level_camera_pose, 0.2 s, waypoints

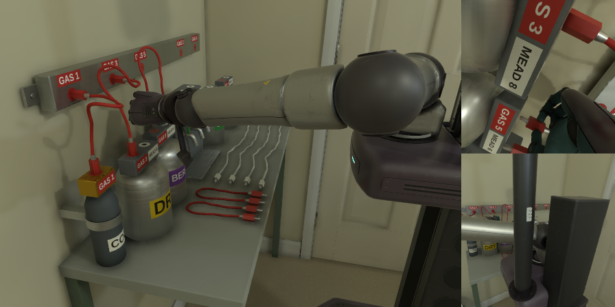R -196 267 819, -7 27 96, -100 2 -8, 4, tips 17 33 107, 18 58 108, 7 46 62, -10 44 55, -23 42 50. Base. Camera 508, 0 41 91, 100 0 0
R451567455493527596400502492004t500500500i500500500m500500500r500500500l500500500 B500500500

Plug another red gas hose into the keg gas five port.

R451567455493527596400502492000t502512493i502488494m500499500r500500501l501500500
